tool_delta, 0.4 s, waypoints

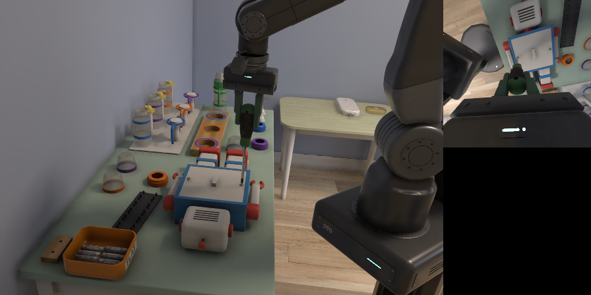R 73 331 810, 0 100 0, -96 0 29, 31. Base. Camera 585, 2 45 89, 100 -4 0

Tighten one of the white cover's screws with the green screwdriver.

R501500500500500391491 B500500500
